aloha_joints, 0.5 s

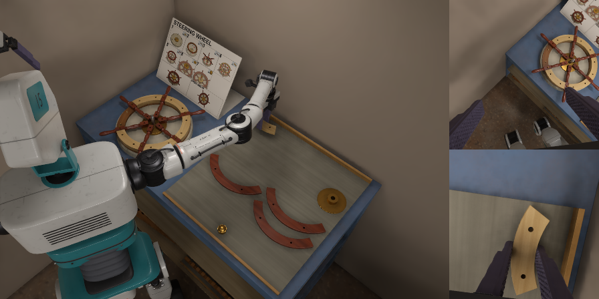R joints 86 85 -95 43 -83 83 -67, 302 -765 48, 0 0 -100, 41 -91 0, 35. L joints 142 19 -85 66 -55 105 -131, 417 51 529, 27 -25 -93, -23 -95 19, 128. Torso joints 361. Base. Camera -639 -185 1311, 55 -24 -80, -39 -92 0
[2.482, 0.327, -1.484, 1.155, -0.952, 1.840, -2.287, 1.00, 1.493, 1.486, -1.662, 0.750, -1.452, 1.451, -1.164, 0.28, 0.361, 0.000, 0.000, 0.000]

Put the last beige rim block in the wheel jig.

[2.482, 0.327, -1.484, 1.155, -0.952, 1.840, -2.287, 1.00, 1.645, 1.532, -1.511, 1.082, -1.634, 1.692, -0.745, 0.00, 0.361, 0.000, 0.000, 0.000]
